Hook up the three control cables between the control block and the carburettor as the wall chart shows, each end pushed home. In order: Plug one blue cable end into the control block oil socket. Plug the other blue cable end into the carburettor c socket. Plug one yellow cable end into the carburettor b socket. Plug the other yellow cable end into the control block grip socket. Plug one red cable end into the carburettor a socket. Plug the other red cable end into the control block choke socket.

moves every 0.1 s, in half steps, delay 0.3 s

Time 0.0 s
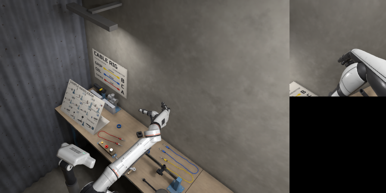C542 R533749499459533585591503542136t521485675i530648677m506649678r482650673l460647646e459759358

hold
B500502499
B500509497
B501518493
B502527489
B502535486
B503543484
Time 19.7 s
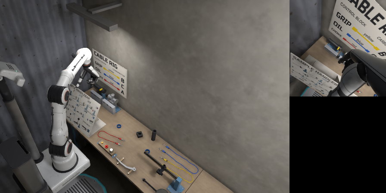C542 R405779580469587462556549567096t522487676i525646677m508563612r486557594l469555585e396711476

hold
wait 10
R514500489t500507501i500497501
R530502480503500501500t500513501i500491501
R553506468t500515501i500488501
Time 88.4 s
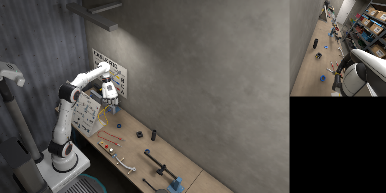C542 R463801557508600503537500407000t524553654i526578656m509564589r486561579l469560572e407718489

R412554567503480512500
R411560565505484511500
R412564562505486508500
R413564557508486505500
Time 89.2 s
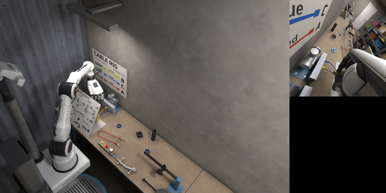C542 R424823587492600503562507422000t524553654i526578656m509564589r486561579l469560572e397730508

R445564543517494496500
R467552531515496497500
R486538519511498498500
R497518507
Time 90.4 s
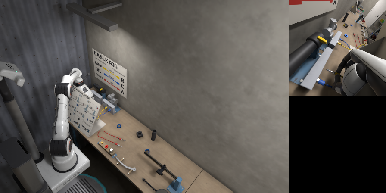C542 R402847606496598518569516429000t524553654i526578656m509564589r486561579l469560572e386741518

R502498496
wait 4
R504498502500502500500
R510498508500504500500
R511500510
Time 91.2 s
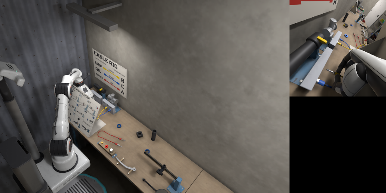C542 R403847606496598518569516429000t524553654i526578656m509564589r486561579l469560572e386741518

R511500510
R510500508
R510496508
R510498508
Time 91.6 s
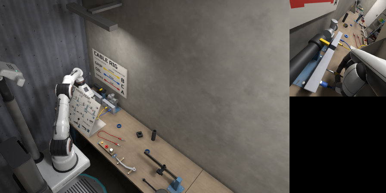C542 R404847608496598518568515428000t524553654i526578656m509564589r486561579l469560572e387743519

R511498510
R511500510
R511498510
hold
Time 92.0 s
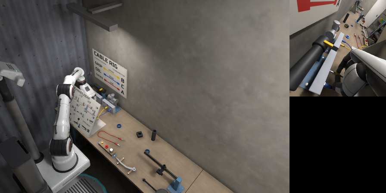C542 R406847610496598518568516428000t524553654i526579656m509564589r486561579l469560572e388745521

hold
hold
R506498506
R512498511
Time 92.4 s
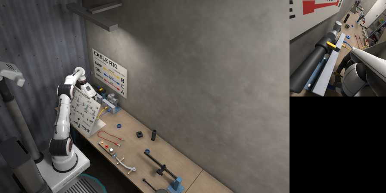C542 R408847611496598518568516428000t523553654i526579656m509564589r486561579l469560572e388747522

R517498515
R519498519
R519498519
R517500515
hold
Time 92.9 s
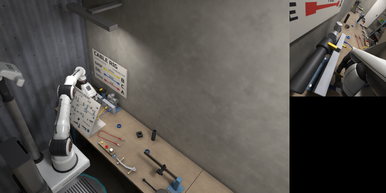C542 R409847612496598518567515428000t521554654i526579656m509564589r486561579l469560572e389749523

hold
R507498503
R501498497
R497500492
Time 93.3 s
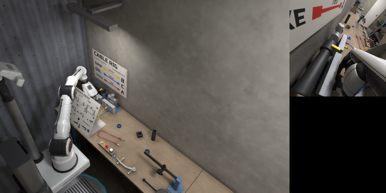C542 R410847614496598518567516428000t521554653i526579656m509564589r486561579l469560572e390751524

R493500490
hold
hold
Rt503515493i503485492
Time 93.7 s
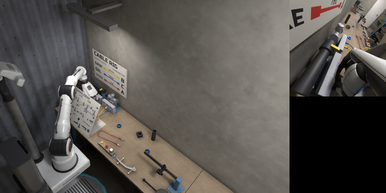C542 R410847614497598518568516428000t522553654i526578656m509564589r486561579l469560572e389749524

Rt501505498i501495498
Rt500499500i499500500
R496500493t500499500i499501500
R496500493t500499500i500502500
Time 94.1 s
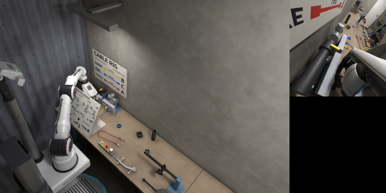C542 R410847614497598518568516428000t523553654i527578656m509563589r486561579l469560572e389749523

Rt500498499i500502499
Rt500496500i500506500m500499503r500499502l500499502
Rt500495500i499506500m500499508
Rt501497500m500499508r500497508l501497507
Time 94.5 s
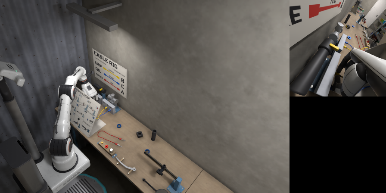C542 R409847613496598518568516428000t523550654i526581657m509563589r486561579l469560572e389749523

Rt501500500i499501500m500500509r500498506l501498504
Rm499500508l501498507
Ri500499500m500500503r500498505l501499506
Rm500500503
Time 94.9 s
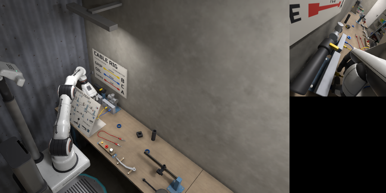C542 R409848613496598518568516428007t524546654i525587656m509562597r486558585l469557577e389749523

Rm500500503r500499504
Rr500500503l500500501
R501494497t500497501i499503500r500501502
R497480495t500496501
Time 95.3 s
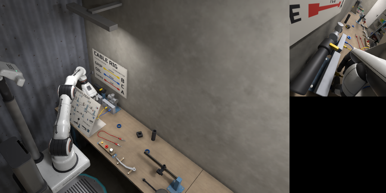C542 R409848613496598518568516428006t524547654i525586657m509562603r486556591l470555584e389749523

R495464492500502500500i500503500
R497444481501512502500
R507436467500522504500
R535440444500530507500
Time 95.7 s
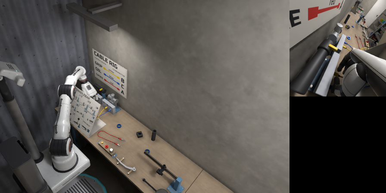C542 R409845613496598518567516428010t524544655i525589657m509562605r486557593l470555584e389748523

R560460420497536507500
R577480409494534506500
R582492406492532505500
R583504408490530507500
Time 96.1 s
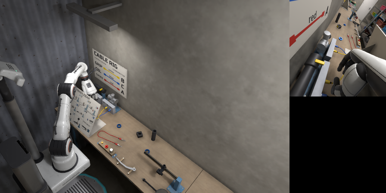C542 R413833604496598520553519417012t524543655i525590657m509562605r486557593l470555584e392740517

R583510408489530505500
R582512406489528505500
R580514407491528504500
R580516407489528505500
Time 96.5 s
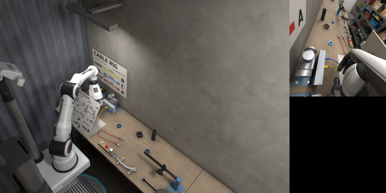C542 R431832584496599516532517407012t524543655i525590657m509562605r486557593l470555584e401730508

R578516404489528505500
R575514399489530505500
R567512397488530503500
R559508393489530502500
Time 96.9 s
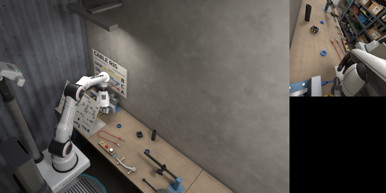C542 R448836565495599511511511401012t524543655i525590657m509562605r486557593l470555584e409727501

R551506388490530499500
R544506383491532497500
R538512382490534495500
R536522398491536494500
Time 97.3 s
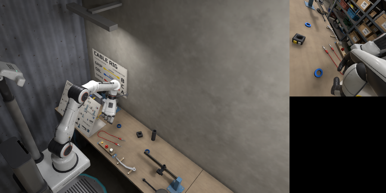C542 R463838539494600506486505401012t524543655i525590657m509562605r486557593l470555584e419723492

R533532419491534494500
R525534450493524493500
R515530476494516494500
R506518491
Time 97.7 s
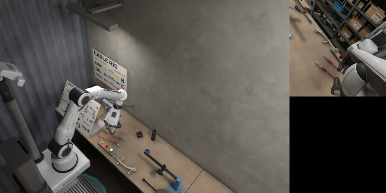C542 R470842520498600502464502407012t524543655i525590657m509562605r486557593l470555584e422721485

R503504498499502498500
hold
R499498498
hold
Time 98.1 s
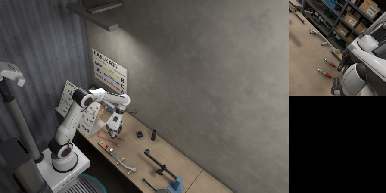C542 R473848515501600499455500411012t524543655i525590657m509562605r486557593l470555584e427723486

hold
hold
R497498499
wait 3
R510508493501500502500
R521516489501498502500
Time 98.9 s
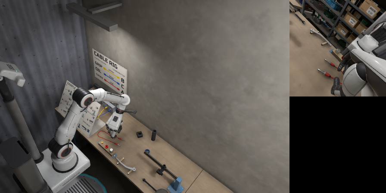C542 R473847515501600499455500411012t524543655i525590657m509562605r486557593l470555584e427723486

R527526487502494503500
R524530489502492503500
R513530491502496503500
R504524495503498501500
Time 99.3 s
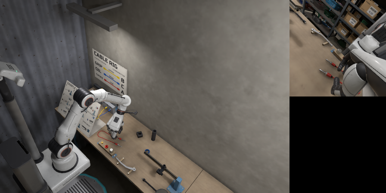C542 R475849514500600499455500411012t524543655i525590657m509562605r486557593l470555584e428724486

R499520498
R499516498
R499510498
hold
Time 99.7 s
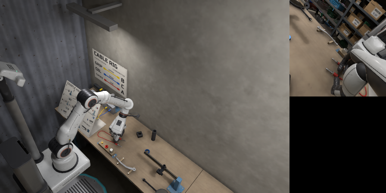C542 R478856513497600501458500409012t524543655i525590657m509562605r486557593l470555584e432727488

hold
Rt500507499i500495500
hold
Rt500506500i500495500
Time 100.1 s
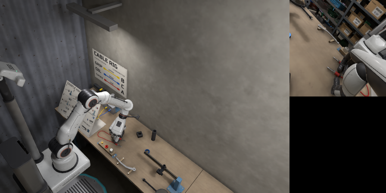C542 R478858513498600501458500409011t524543655i525590656m509562605r486557593l470555584e433728488

Ri500495500
hold
Rt500502500i500495500
Rt500503499i500495500
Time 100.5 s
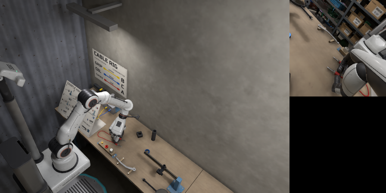C542 R478858513498600501459500409002t524550655i525585656m509562605r486557593l470555584e433728488

Rt500499500i500500501
Rt501502498i501498498m500500499
Rt501505497i501495497m500500496r500500496l501501497
Rt501508496i501492496m500500495l501501496
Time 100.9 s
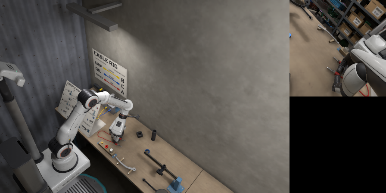C542 R478858513498600501458500409000t524551655i526581657m509562605r486557593l470555584e433728488

Ri501493497m500500495r500500496
R499492498t501508497i501493497m500500495r500500496l501501497
R499484498m500500496r500500496l501501497
R499476498t501509497m500500496r500501496l500501497
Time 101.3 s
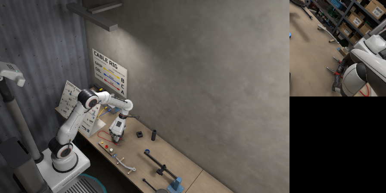C542 R478858513498600501459500409000t524552654i526579656m509562601r486557590l470556581e433728488

R499470498i501492497m500500496r499501496l500501497
R501472497
R501478497m500500496r499501496l500501497
R499486498
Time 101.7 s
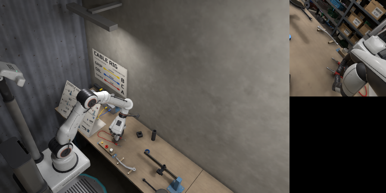C542 R478855513498600501459500409000t524552654i526580656m509562595r486557585l470558577e432727487

R499492498i502491495m500501497r500502497l500501497
hold
hold
Rm500501499r499502499
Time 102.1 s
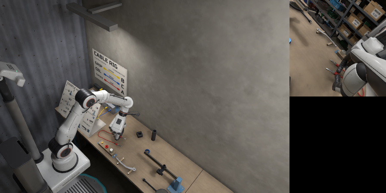C542 R478851513498600501459500409000t524553654i526579657m509562591r486558581l469559574e430725486

R499490498499496498500t502514493i503487492m500501501r499501500l501499501
R502474499498488497500t503519490i504481488
R510448505497476492500t502520490m500500501r500501500
R525422513499466487500i503480488m500500499l500500499
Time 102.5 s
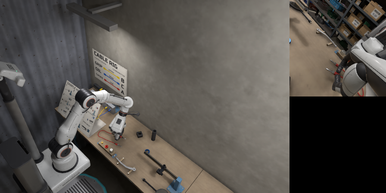C542 R479851513498600501459500409000t524553654i526579657m509564589r486560579l469560572e430725486

R534404526497456485500t503520490
R533394543497448485500
R520396563499446487500
R498406578498446489500
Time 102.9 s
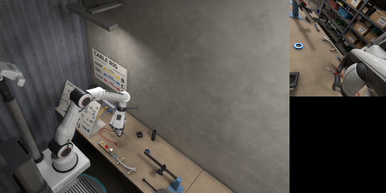C542 R483838515505600500478501402000t525553654i526579657m509564590r486561580l469559573e424720483

R478418591499444491500
R457432599500448496500
R439448601499454498500
R427466600500460500500
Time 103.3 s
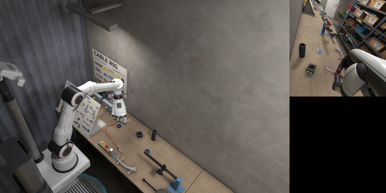C542 R485816529512599503519500402000t525554655i526579657m509564589r486561580l468559572e414715480

R418486594501466502500
R411502591499470503500
R407520584496474505500
R406536575495480508500
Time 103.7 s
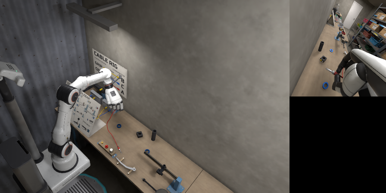C542 R472807551512599506549499413000t525554655i526579657m509564589r486561580l468559572e407714482

R407554565495484508500
R406568557494488509500
R410580544493492507500
R414588532494494506500
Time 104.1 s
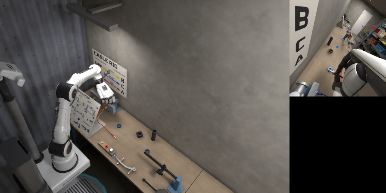C542 R452812569508600503564497423000t525554655i526579657m509564589r486561580l468559572e402718491

R423592524498496504500
R440588522500496500500
R460578519
R477558515503498501500
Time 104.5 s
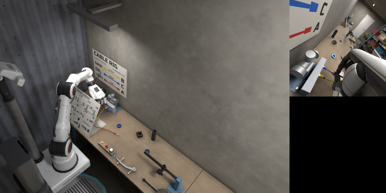C542 R433830578505600497568495427000t525554655i526579657m509564589r486561580l468559572e397727504

R492532510
R497510502
R499500498
hold
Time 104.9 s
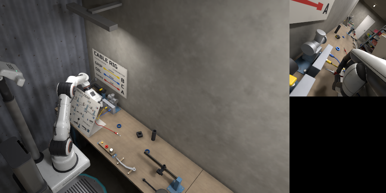C542 R425845583506600497570493429000t525554655i526579657m509564589r486561580l468559572e393735513

hold
hold
hold
R502498496
hold
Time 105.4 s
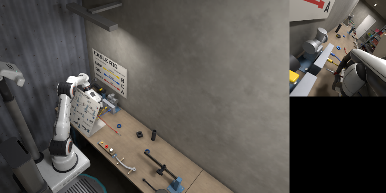C542 R425846583505600498570495429000t525554655i526579657m509564589r486561580l468559572e393735513

hold
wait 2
R503498505500498500500t503519490i504480486l501501500
R509498511500496500500
R513498513
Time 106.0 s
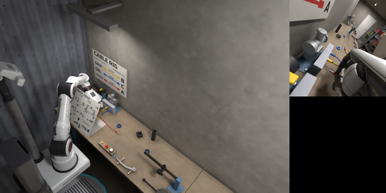C542 R425846583505600498570495428000t525554655i526579657m509564589r486561580l468559572e393735513

R512498511
R511500510
R510502508
R510502508502500499500
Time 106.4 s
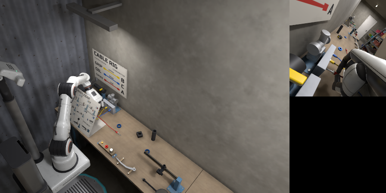C542 R427846586505600497571494430000t525554655i526579657m509564589r486561580l469560572e394737514

R510504508
R510504508
R511500510
R509498506
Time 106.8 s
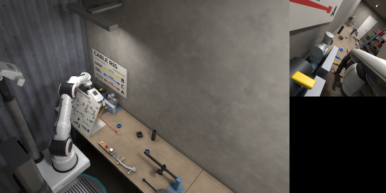C542 R429846588506600498571494430000t525554654i526579657m509564589r486561580l469560572e395739516

hold
hold
R506500506
R511500510
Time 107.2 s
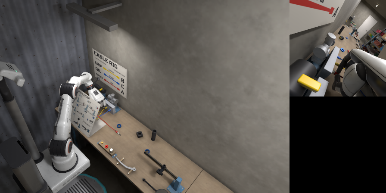C542 R430847590506600498571494430000t525554654i526579657m509564589r486561580l469560572e395740517

R515498512
R513498513
R512498511
R508498505
R501498497
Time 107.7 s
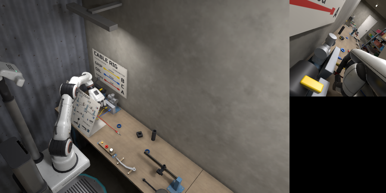C542 R431847590506600498571494429000t523554654i526580657m509564589r486561580l469560572e396741518

R495498492
R489498486
R486500483
R487500484
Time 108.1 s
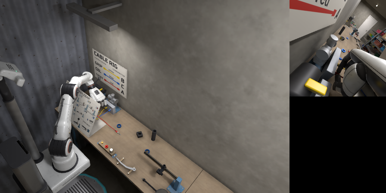C542 R432847591506600498571494430000t523554654i526579657m509564589r486561580l469560572e396741518

hold
hold
hold
Rt501510496i502489494
